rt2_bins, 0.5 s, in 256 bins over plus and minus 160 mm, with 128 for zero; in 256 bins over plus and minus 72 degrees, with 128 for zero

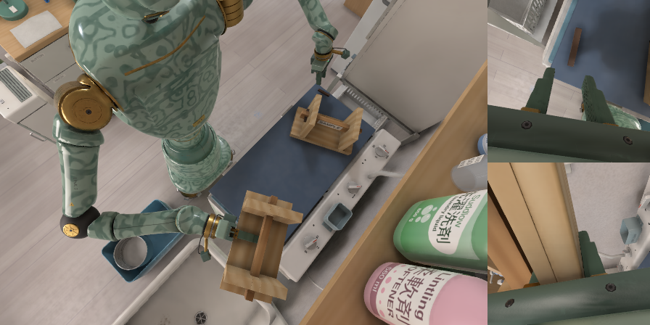R 582 -172 1085, 89 45 0, 0 1 -100, 26. L 355 538 924, 33 8 -94, 20 -98 -1, 36. Base. Camera 501 -222 1776, -15 26 -95, 73 68 7

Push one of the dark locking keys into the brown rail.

0 128 128 128 128 128 128 218 141 129 88 128 128 128 172 128 128 128
